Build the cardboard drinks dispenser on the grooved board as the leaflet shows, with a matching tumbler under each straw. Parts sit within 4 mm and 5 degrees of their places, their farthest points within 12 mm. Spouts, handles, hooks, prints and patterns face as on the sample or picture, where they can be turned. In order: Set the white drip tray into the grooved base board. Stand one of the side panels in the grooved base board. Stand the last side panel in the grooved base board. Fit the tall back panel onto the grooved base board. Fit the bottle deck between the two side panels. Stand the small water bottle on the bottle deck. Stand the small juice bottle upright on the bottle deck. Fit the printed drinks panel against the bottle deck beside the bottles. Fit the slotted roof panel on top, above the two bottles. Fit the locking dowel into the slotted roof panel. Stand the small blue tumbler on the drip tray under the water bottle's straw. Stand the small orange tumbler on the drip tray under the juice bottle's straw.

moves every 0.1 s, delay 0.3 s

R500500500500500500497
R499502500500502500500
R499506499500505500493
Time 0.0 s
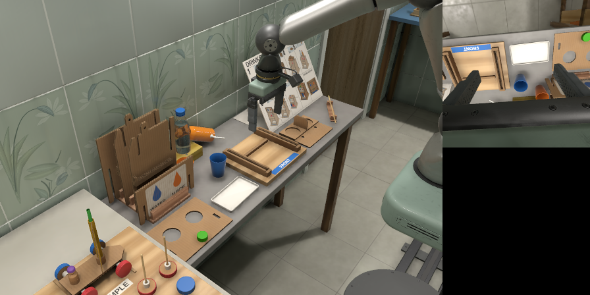C535 R527652494500600500436500423110e610558484

R497512499500510500500
R496517499500514500492
R495520498500516500500
R496521497500517500492
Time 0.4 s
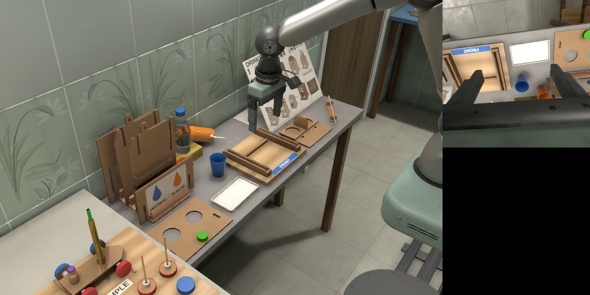C535 R526653494500600500432500427100e609558484

R495522498500518500500
R495522498500519500492
R495522497500519500500
R495522498500518501492
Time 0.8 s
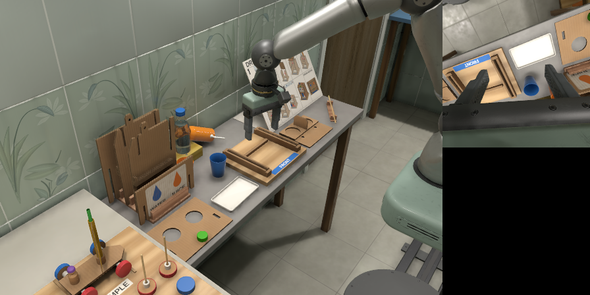C535 R525661493500600500418500443084e604561483

R495522498500518501500
R495522498500519500493
R495522497500518500500
R495522498500518500492
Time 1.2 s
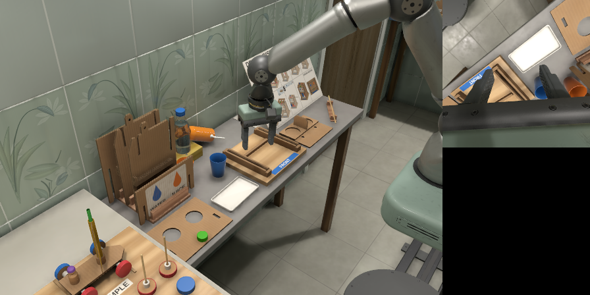C535 R522672492500600500404500472068e599564482

R495521498500519500500
R495522498500518500492
R495522498500518501500
R495522498500518500492
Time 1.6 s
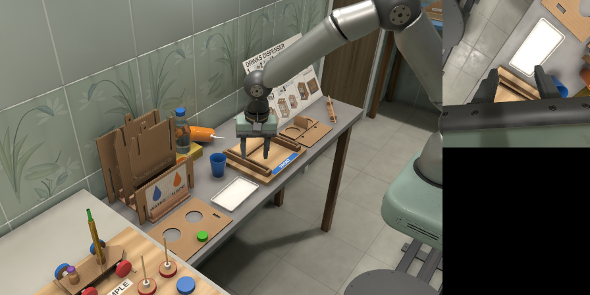C535 R520682491500600500400500501053e593569479

R495522497500519500500
R495522498500519500493
R495521498500518500500
R495521498500517500497
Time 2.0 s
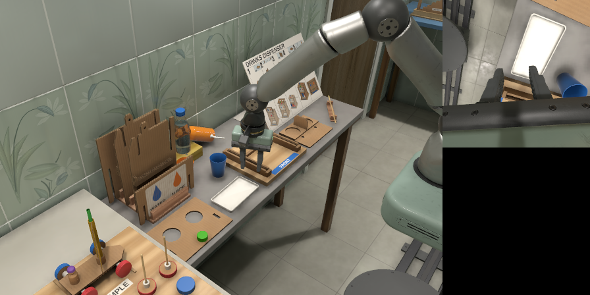C535 R518692490500600500404500529037e587574477

R496518498500514501500
R497512499500510501500
R498507500500506500500
R499505499500505500500
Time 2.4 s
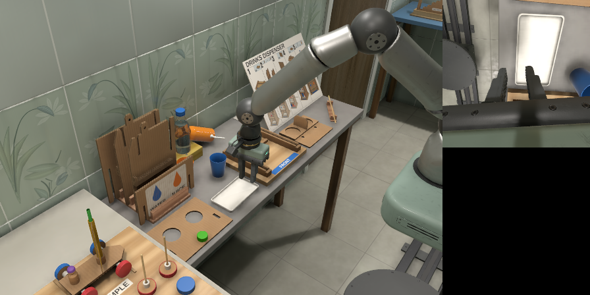C535 R516701489500600500415500553027e581580474

R499504499
R500502500500501500497
R500500500500500500497
hold
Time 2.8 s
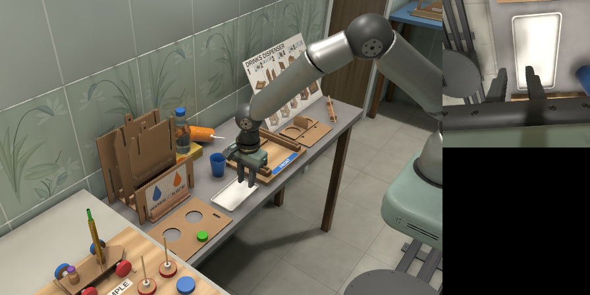C535 R515704489500600500421500561027e579583473

hold
hold
R500510500
R500520500
R500525500
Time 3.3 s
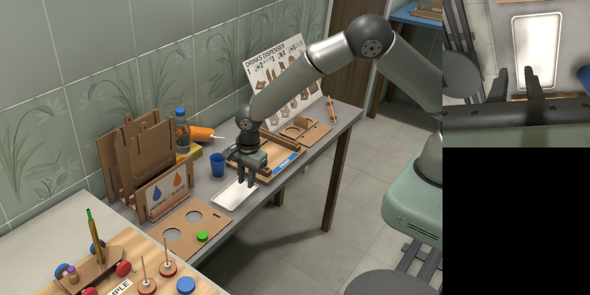C535 R515704489500600500421500562024e578583473

R500524500
R500522500
R500519500
R500511500
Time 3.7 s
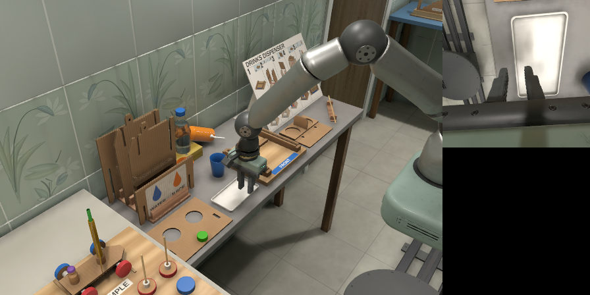C535 R515711489500600500421500561024e575587473

hold
hold
R500500500500500500476
hold
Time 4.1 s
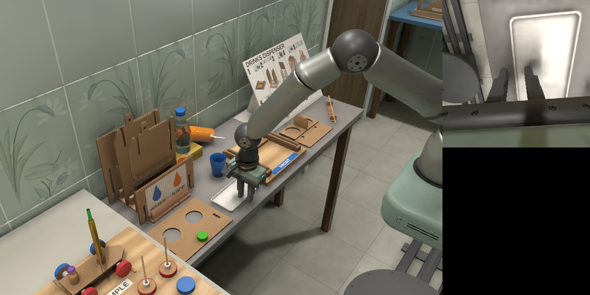C535 R515719489500600500421500562024e572592473

hold
hold
hold
hold
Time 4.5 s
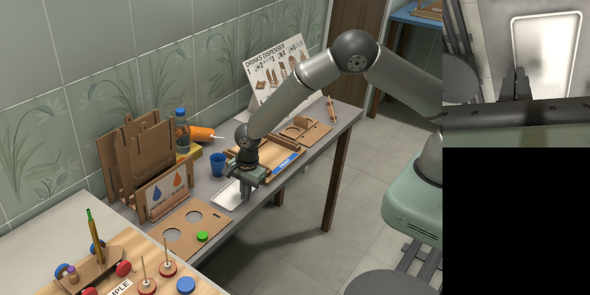C535 R515719489500600500421500562002e572592473

R501486500
R501472501
R504471505
R508479513500501499500
R515484525
R521486535
